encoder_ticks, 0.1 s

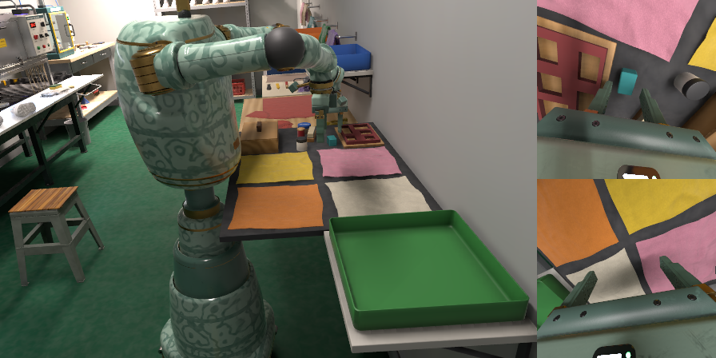R joints 102 7 -107 93 -108 88 -122, 411 19 170, 0 0 -100, 0 100 0, 110. L joints 91 63 -114 101 105 -76 167, 422 365 59, 0 0 -100, -96 -27 0, 49. Torso joints 435. Base. Camera 503 -1197 583, -19 89 -42, 98 18 -7
3205,2133,836,3111,817,3053,657,110,3079,2763,750,3195,3240,1180,3944,49,435,0,0,2048

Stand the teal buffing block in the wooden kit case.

3205,2133,836,3111,817,3053,657,110,3072,2759,750,3190,3236,1188,3941,49,435,0,0,2048
